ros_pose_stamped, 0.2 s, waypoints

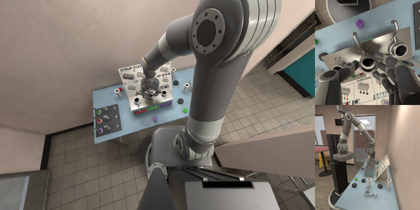R 430 202 184, 0 3 -100, 9 100 3, 51, tips 0 -35 175, 30 27 176, 0 40 178, -30 26 177. Base. Head 0 63. Camera 3 156 844, 45 0 -89, -1 -100 0
pose: {position: {x: 0.4302, y: 0.2021, z: 0.1843}, orientation: {x: 0.043, y: 0.999, z: 0.015, w: 0.001}}
gripper: {position: 0.0513}
thumb: {thumb_x: 0.0000, thumb_y: -0.0348, thumb_z: 0.1751}
index: {index_x: 0.0303, index_y: 0.0265, index_z: 0.1763}
middle: {middle_x: 0.0000, middle_y: 0.0398, middle_z: 0.1785}
ring: {ring_x: -0.0303, ring_y: 0.0264, ring_z: 0.1765}
base: {forward: 0.0000, left: 0.0000, turn_left: 0.000}
head: {pan: -0.008, tilt: 1.102}

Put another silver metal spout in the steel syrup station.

pose: {position: {x: 0.4307, y: 0.2021, z: 0.1854}, orientation: {x: 0.074, y: 0.997, z: 0.020, w: 0.002}}
gripper: {position: 0.0375}
thumb: {thumb_x: 0.0000, thumb_y: -0.0224, thumb_z: 0.1719}
index: {index_x: 0.0303, index_y: 0.0247, index_z: 0.1757}
middle: {middle_x: 0.0000, middle_y: 0.0211, middle_z: 0.1745}
ring: {ring_x: -0.0303, ring_y: 0.0252, ring_z: 0.1763}
base: {forward: 0.0002, left: 0.0000, turn_left: 0.001}
